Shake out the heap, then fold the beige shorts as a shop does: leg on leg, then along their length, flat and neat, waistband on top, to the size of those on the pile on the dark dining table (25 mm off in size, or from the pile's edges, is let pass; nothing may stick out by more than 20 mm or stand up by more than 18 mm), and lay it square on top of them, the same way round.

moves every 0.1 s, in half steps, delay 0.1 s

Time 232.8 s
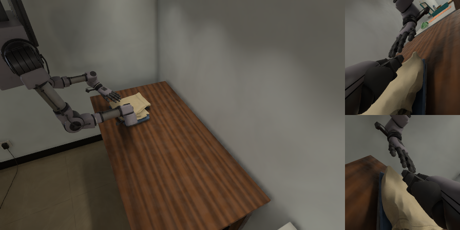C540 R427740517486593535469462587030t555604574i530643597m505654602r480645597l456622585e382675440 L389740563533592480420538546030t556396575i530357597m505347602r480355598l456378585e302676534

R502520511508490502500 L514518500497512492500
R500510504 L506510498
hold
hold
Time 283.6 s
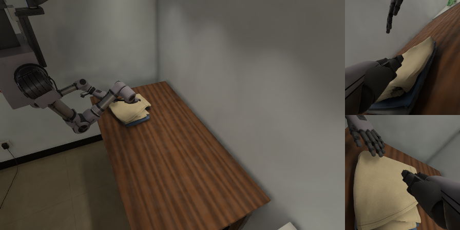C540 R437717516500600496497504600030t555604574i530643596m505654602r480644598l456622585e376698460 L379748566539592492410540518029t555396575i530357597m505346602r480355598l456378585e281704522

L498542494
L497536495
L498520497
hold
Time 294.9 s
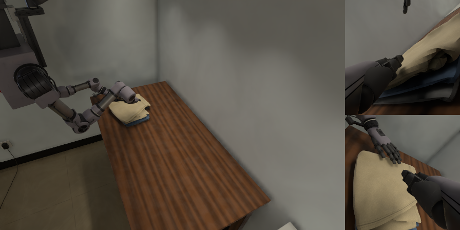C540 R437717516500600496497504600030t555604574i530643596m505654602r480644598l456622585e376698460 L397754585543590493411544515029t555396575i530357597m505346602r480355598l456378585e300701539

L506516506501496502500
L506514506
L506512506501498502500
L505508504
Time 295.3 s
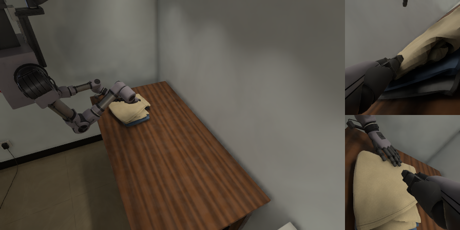C540 R437717516500600496497504600030t555604574i530643596m505654602r480644598l456622585e376698460 L398757586542590494411543513029t555396574i530357597m505346602r480355598l456378585e303701539

hold
hold
hold
L500504500
L500508500t501500500
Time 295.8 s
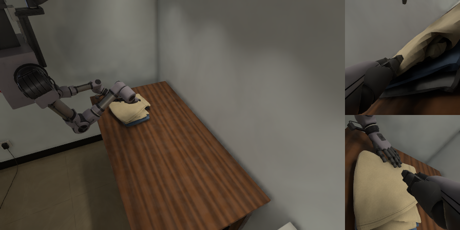C540 R437717516500600496496504600030t555604574i530643596m505654602r480644598l456622585e376698460 L399758587542590495410543513029t555396574i530357597m505346602r480355598l456378585e304701540

L500512500
L497512499
L497512499
L497514499t501500500i500502502
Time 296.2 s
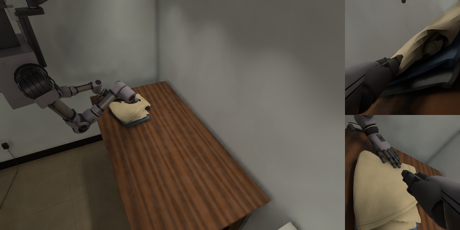C540 R437717516500600496497504600030t555604574i530643596m505654602r480644598l456622585e376698460 L399759587543590495411543513030t556396574i530356595m505346601r480355597l456378585e304700540

L497514499
L497516499i500503504m500502502r500502502
L496516498t498500500
L496518498i499504505m500502503
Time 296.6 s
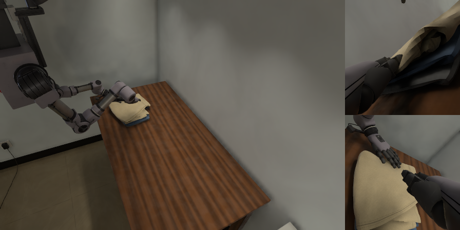C540 R437717516500600496497504600030t555604574i530643596m505654602r480644598l456622585e376698460 L399760587544589494411545513031t556396574i531355594m505345600r480354596l456378585e304700541

Lt500501500i499505505m500503503r500503503
L494518499i499505506m500503504
L494520499i499505506
Lt499500501m500503504r500503503
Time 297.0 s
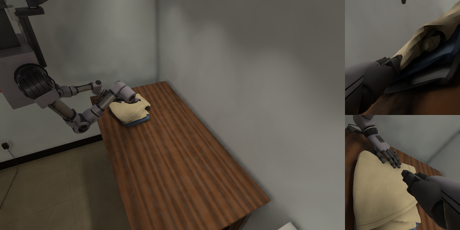C540 R438717516500600496497504600030t555604574i530643596m505654602r480644598l456622585e376698460 L399760587545589494412546512031t556396574i531355595m505345600r480355596l456378585e304700541

L493520497t498499501i499506507
L493522497m500504504r500503504
L493522497501498509500t500500501i499507507
Lm500504504
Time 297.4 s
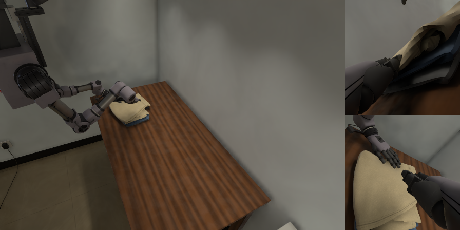C540 R438717516500600496497504600030t555604574i530643596m505654602r480644598l456622585e376698460 L399760587546589494412546513031t555396574i531355595m505346601r480355596l456378585e304700541

Li499507508
Lr501504504
Li499507508m500504505
L494520499i499508508
Li499508508
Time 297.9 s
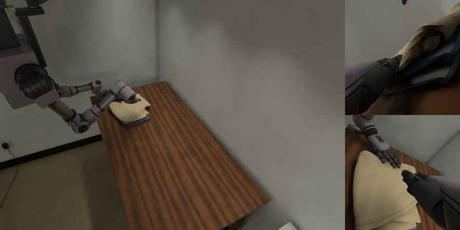C540 R438717516500600496497504600030t555604574i530643596m505654602r480644598l456622585e376698460 L399760587546589494412546512030t556396574i530356596m505346601r480355597l456378585e304700541

hold
Lt499500500i499508508m500504504r500503504
hold
Li499508509
L493514497
L493502497
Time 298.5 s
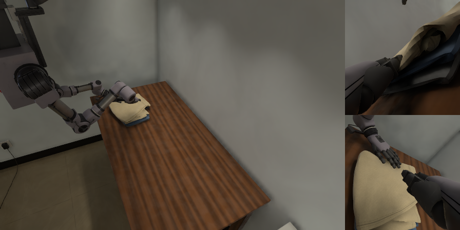C540 R438717516500600496497504600030t555604574i530643596m505654602r480644598l456622585e376698460 L399760587546589494412546512030t556396574i530356596m505347602r480355598l456378585e304700541

L496484498
L497464499
L499450498501500509500m500501501r500500499
L501442497502502515500i500501501m500498497r500498497
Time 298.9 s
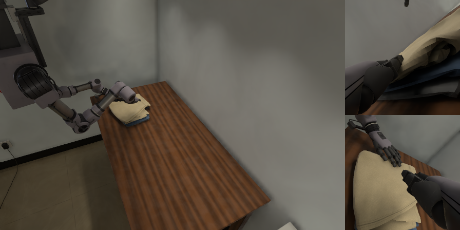C540 R437717516500600496497504600030t555604574i530643596m505654602r480644598l456622585e376698460 L399754587543590494411543512025t555396574i529363604m505350606r480358601l456378585e303701539

L501440494503504519500i501496495m500497497r500497497
L497440492502504522500i501494494m500497497
L489444490502502522500i501494494r500499499
L485446488504502521500i500497496
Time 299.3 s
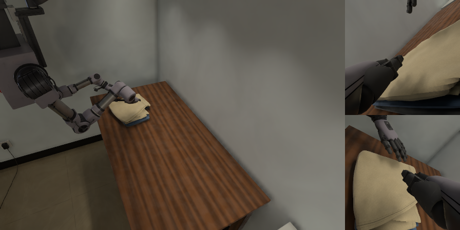C540 R438717516500600496497504600030t555604574i530643596m505654602r480644598l456622585e376698460 L398742585529595495406530515028t555396574i530359599m505347602r480355598l456378585e305701536

L480446484504504521500
L478446481502504522500
L474446478502504522500
L472448478502504522500
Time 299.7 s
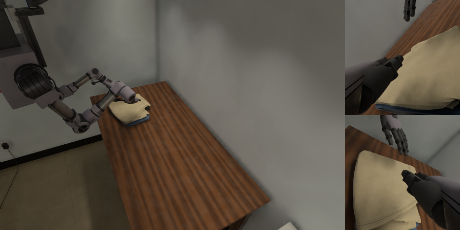C540 R437717516500600496497504600030t555604574i530643596m505654602r480644598l456622585e376698460 L392729581512599498402512518029t555396574i530357597m505347602r480355597l456378585e310701532

L473454479503504519500
L478464483501502513500
L484480489501502509500
L491492494
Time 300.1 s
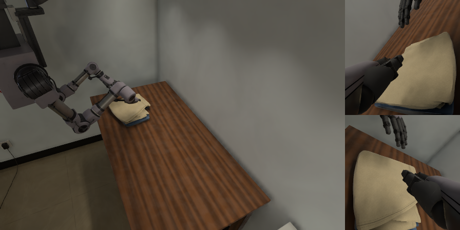C540 R437717516500600496497504600030t555604574i530643596m505654602r480644598l456622585e376698460 L386721578502600500402502519029t555396574i530357597m505347602r480355597l456378585e313701529

hold
hold
hold
hold
hold
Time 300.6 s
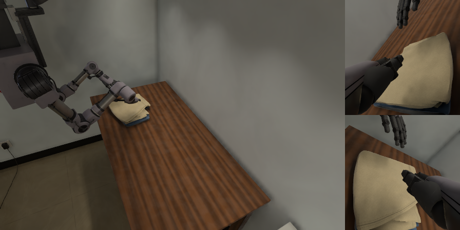C540 R437717516500600496497504600030t555604574i530643596m505654602r480644598l456622585e376698460 L386721578501600500402501520029t555396574i530357597m505347602r480355597l456378585e313701529

R500494500e500494500 L500494500e501492502
R500482500e500482500 L500482500e501480502
R500468500e500468500 L501470502e501468502
R500458500e500460500 L501458502e501460502
R500450500e502456503 L500450500e504456502
